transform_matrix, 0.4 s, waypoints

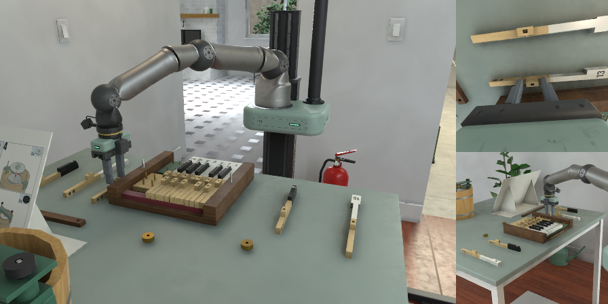R 713 -276 37, 0 0 -100, -100 3 0, 38. Base. Camera 1495 370 464, -88 -34 -34, -36 93 0
matrix: -0.033 -0.999 -0.001 0.713 -0.999 0.033 0.001 -0.276 -0.001 0.001 -1.000 0.037; gripper: 0.038
base: 0.000 0.000 0.000

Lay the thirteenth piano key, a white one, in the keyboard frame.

matrix: -0.033 -0.999 0.000 0.713 -0.999 0.033 0.005 -0.276 -0.005 0.000 -1.000 0.030
base: 0.000 -0.001 0.000
